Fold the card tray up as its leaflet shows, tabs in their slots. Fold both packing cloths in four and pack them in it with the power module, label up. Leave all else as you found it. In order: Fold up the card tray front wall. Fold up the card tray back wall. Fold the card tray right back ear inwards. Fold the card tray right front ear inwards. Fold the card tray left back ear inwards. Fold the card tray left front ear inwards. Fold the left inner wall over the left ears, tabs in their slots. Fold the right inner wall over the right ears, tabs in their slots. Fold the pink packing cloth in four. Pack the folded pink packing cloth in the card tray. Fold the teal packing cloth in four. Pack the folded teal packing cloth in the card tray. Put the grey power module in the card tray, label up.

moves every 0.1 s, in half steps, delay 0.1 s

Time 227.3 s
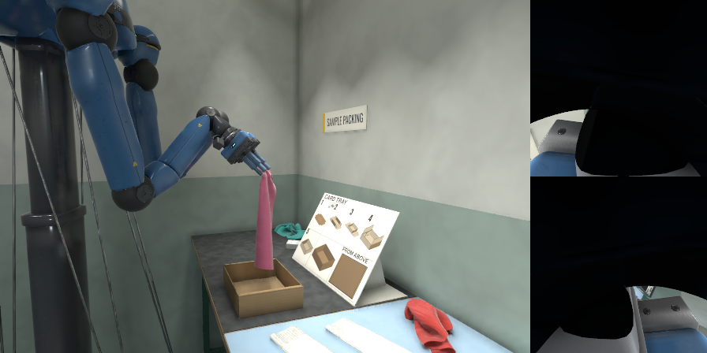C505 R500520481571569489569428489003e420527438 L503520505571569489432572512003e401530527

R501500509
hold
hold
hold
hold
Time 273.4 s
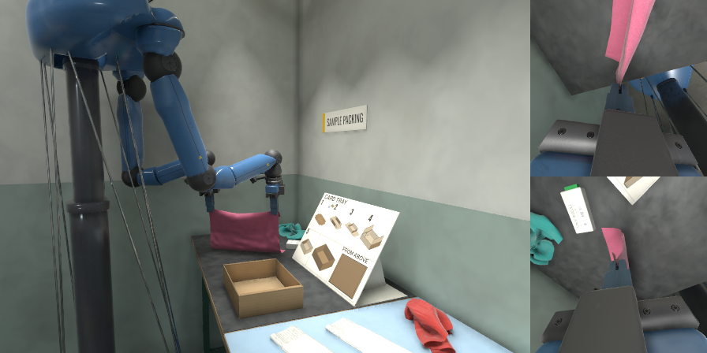C505 R509573567503599513478513403002e447526509 L441573583503599513478513403002e361531580

R490542456486500503500 L492542458486500503500
R489542460489500503500 L492540460487500501500
R492540466490500501500 L492540466490500501500
R493540467490500501500 L490540467490500501500
R493536470490500501500 L492536469490500501500
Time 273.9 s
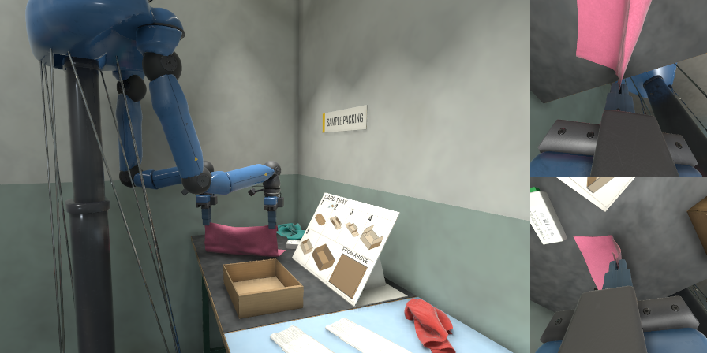C505 R507585557501600502478502402002e444527506 L438585572501600502478502402002e359531581

R496522482 L496522482
hold
R500500500 L500500500
hold
hold
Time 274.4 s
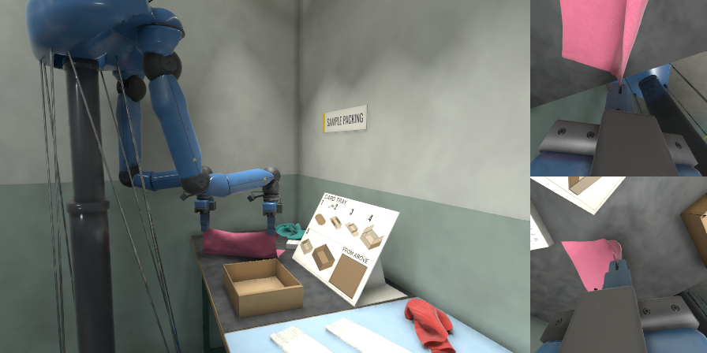C505 R507588554501600500478500402002e443528506 L438588570500600500478500402002e358531581

hold
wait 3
R501508504 L501508504
R503518509 L503518509
R504520510 L504520510
R506520511 L506520511
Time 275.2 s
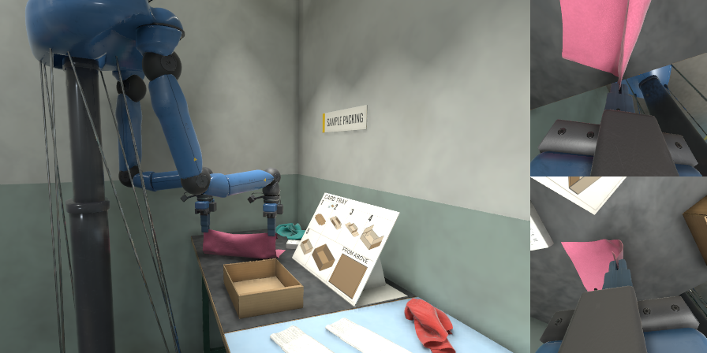C505 R507590556500600500478500402002e444527507 L438591571500600500478500402002e359531581

R507522518 L508522520
R511522526 L510524527
R513522530 L511522528
R511524531 L513522530
R510524530 L511524531
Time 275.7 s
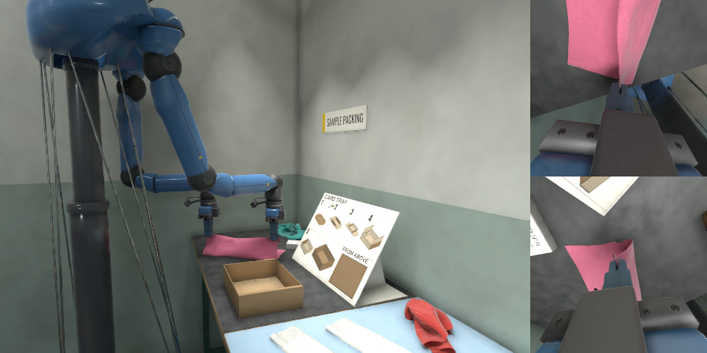C505 R509596561500600499478499402002e448525511 L440596577500600500478500402002e361531580

R511524528 L510526530
R511526528 L511528528
R510526530 L511526528
R508526526 L508526526
R510524521 L507526521
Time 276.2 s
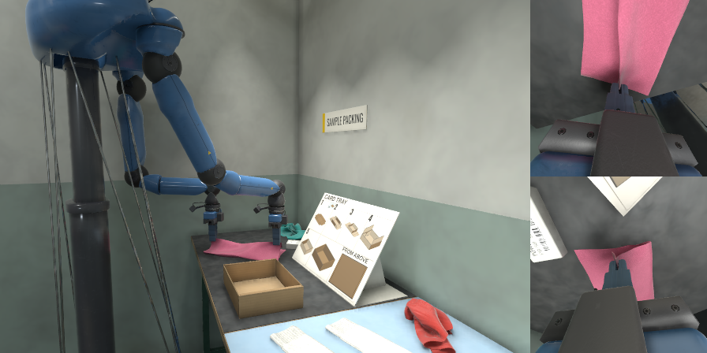C505 R513604570500600499478500402002e457520520 L444604586500600500478500402002e366531580

R508524520 L507524518
R506522517 L506522517
R501514510 L501514510
hold
hold
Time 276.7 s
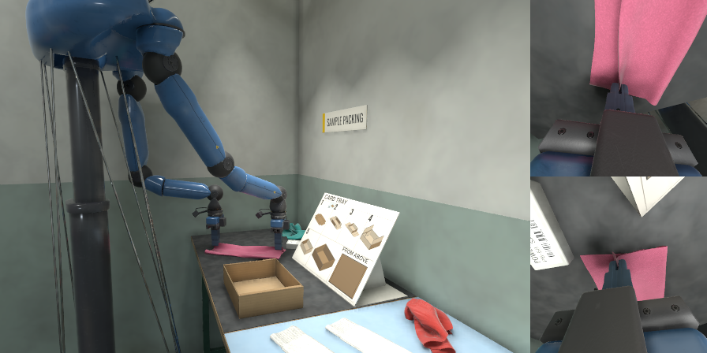C505 R514610574500600499478500402002e461515526 L445610590500600500478500402002e368531581

hold
hold
hold
R504500510 L501500504
R506502520 L501502507
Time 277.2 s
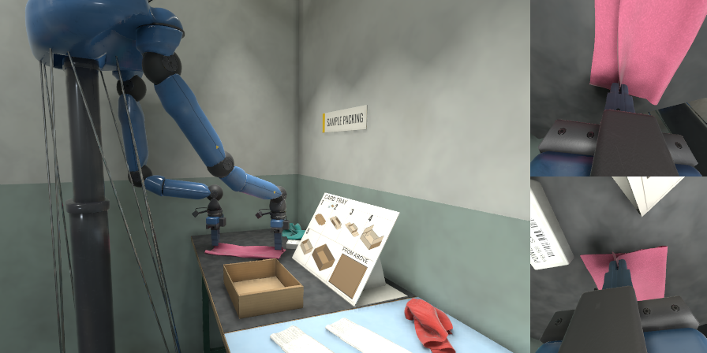C505 R514610574501600500478500402002e461515525 L445610590500600500478500402002e368531581

R503506514 L501506504
R500508506500500500510 L500508503500500500510
R501504504500500500507 L501506504500500500507
R503500506500500500514 L503502506500500500514
R501500507 L501498507
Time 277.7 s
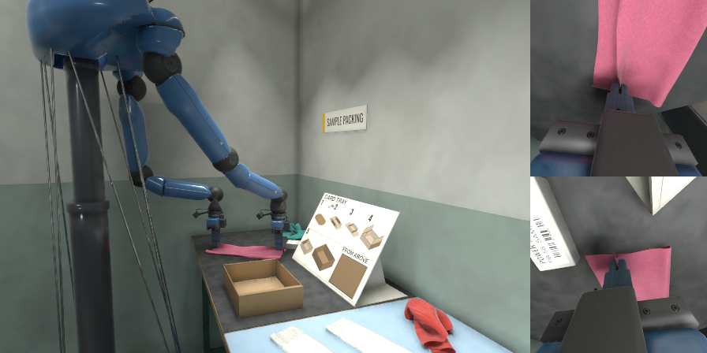C505 R515611577500600499478499402011e466510531 L446611591500600500478500402006e370531581

R503500509500500500513 L500498508500500500513
R501500507 L500500508
R501498510500502500522 L503500509500500500521
R500498508 L503500509
R501498507500500500509 L501500507500500500508
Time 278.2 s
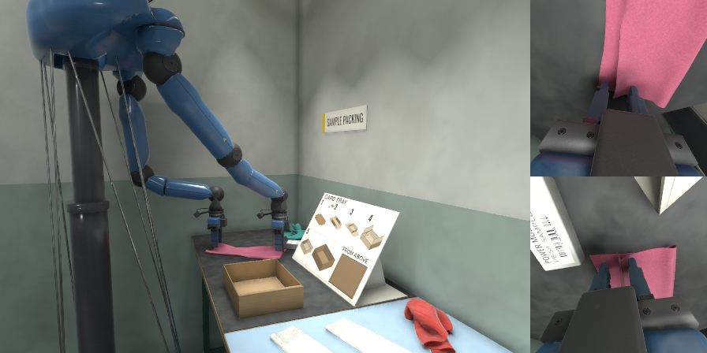C505 R515611579500600499478499403033e468507534 L446611594500600500478500402034e370531581

R503500509 L501500507
R501500507 L501500507
R500498506 L500500506
hold
hold
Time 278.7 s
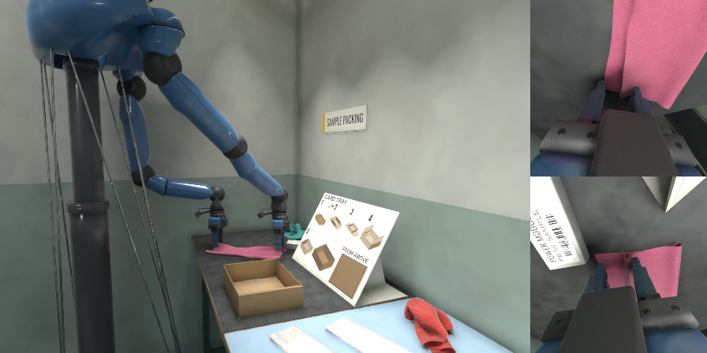C505 R516611581500600499478499403042e472500539 L447612595500600500478500402042e371531581

hold
R500502497500500500494 L500500497500500500495
R500504494e497510491 L499502496
R499504493e489522483 L499502496
R499502493 L499502496500500500495
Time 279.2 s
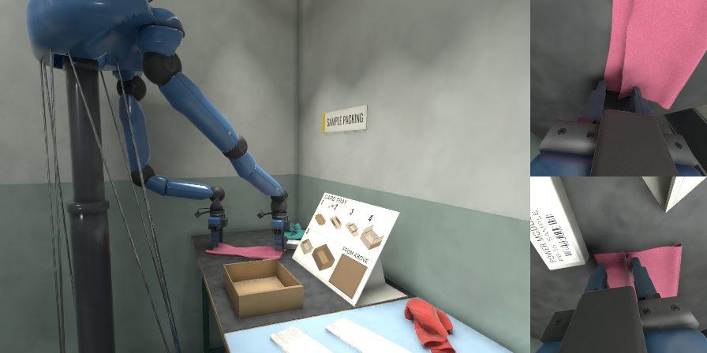C505 R516612581500600499478500403036e471502537 L446612595500600500478500402037e371531581

R497502491500500500495 L499502496
R499502493 L499502496500500500495
R499502493500500500495 L499502496
R499500496 L499502496500500500495
R499502496500500500495 L499502496
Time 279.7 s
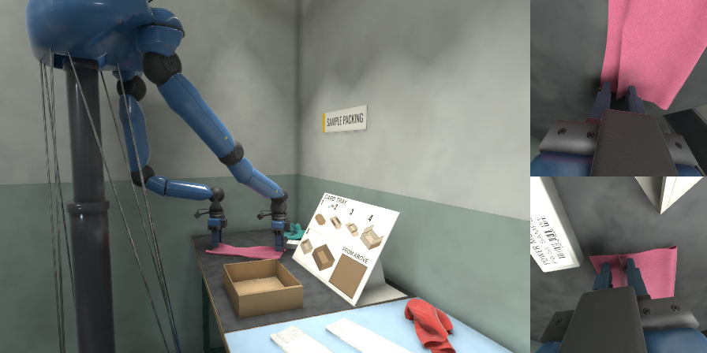C505 R515612579500600500478500403026e468507534 L446613594500600500478500402022e371531581

R499502496 L499500496500500500495
R500500494500500500495 L499500493
R499500493 L499500493500500500495
R499500496500500500495
L500500500500500500497
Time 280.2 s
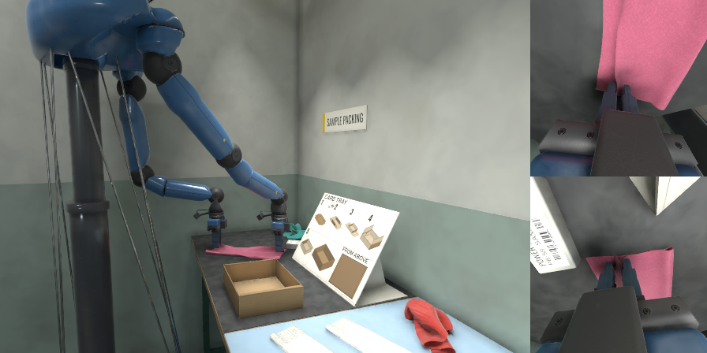C505 R515613577500600499478500403011e467509532 L446613592500600500478500402012e370531581

R501500501500500500497
L500500500500500500497
R500498500500500500497
hold
L499502501
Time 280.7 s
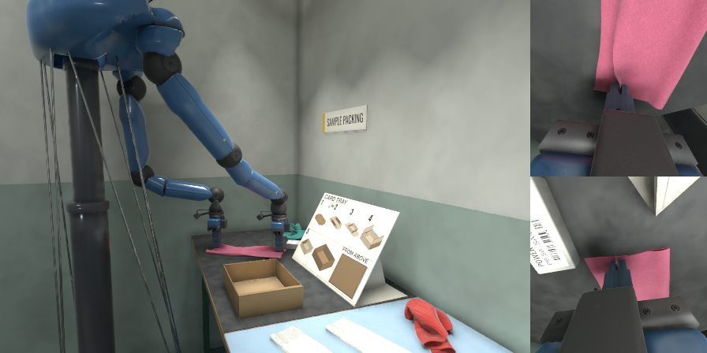C505 R515613578500600499478500403003e468508532 L446613592500600500478500402003e370531581

L499502501500500500497
hold
hold
L499504501500500500504
R500496500503500500500 L497498500
R499480496 L497482497503500500500
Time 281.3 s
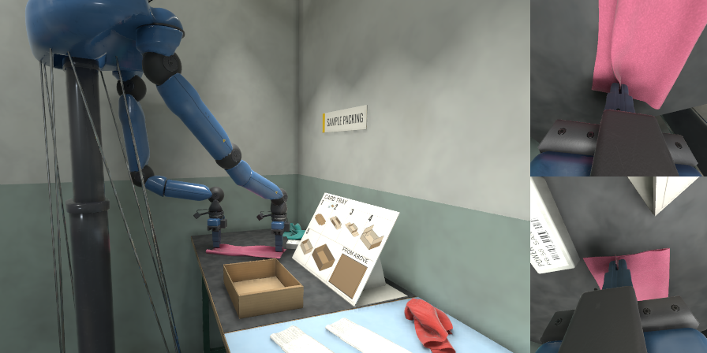C505 R515612578500600500478500403003e467510531 L446612592500600499478500403002e370531581

R494464491504500499500 L497466494506500500500
R493456490507500499500 L496456493507500499500
R493452487507500499500 L494452491507500499500
R493446482509500497500 L492448483509500497500
R489442474511500497500 L492442474510500496500
